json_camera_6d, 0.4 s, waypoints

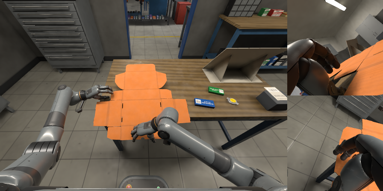R 2 237 588, 1 73 68, -99 -9 10, 92, tips 17 -7 124, 29 101 124, 6 101 125, -17 101 121. L -230 -7 723, 75 13 65, -58 60 54, 39, tips 17 -19 124, 26 -74 125, 6 -75 124, -13 -40 66. Base. Head 0 49. Camera 1391, 0 -66 -75
{"right": {"position": [0.002, 0.237, 0.588], "rotation": [-0.137, 0.674, -0.726, -0.991, -0.088, 0.104], "gripper": 0.092, "thumb": [0.017, -0.007, 0.124], "index": [0.029, 0.101, 0.124], "middle": [0.006, 0.101, 0.125], "ring": [-0.017, 0.101, 0.121]}, "left": {"position": [-0.230, -0.007, 0.723], "rotation": [0.323, 0.786, -0.527, -0.581, 0.605, 0.545], "gripper": 0.039, "thumb": [0.017, -0.019, 0.124], "index": [0.026, -0.074, 0.125], "middle": [0.006, -0.075, 0.124], "ring": [-0.013, -0.040, 0.066]}, "base": [0.000, 0.000, 0.000], "head": [0.001, 0.850]}

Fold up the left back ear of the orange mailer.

{"right": {"position": [0.002, 0.238, 0.588], "rotation": [-0.138, 0.673, -0.727, -0.990, -0.088, 0.107], "gripper": 0.091, "thumb": [0.017, -0.007, 0.124], "index": [0.028, 0.100, 0.125], "middle": [0.006, 0.101, 0.125], "ring": [-0.018, 0.100, 0.121]}, "left": {"position": [-0.192, -0.007, 0.724], "rotation": [0.331, 0.786, -0.523, -0.588, 0.605, 0.537], "gripper": 0.039, "thumb": [0.017, -0.019, 0.123], "index": [0.026, -0.075, 0.125], "middle": [0.006, -0.076, 0.124], "ring": [-0.013, -0.040, 0.066]}, "base": [0.000, 0.000, 0.000], "head": [0.012, 0.851]}
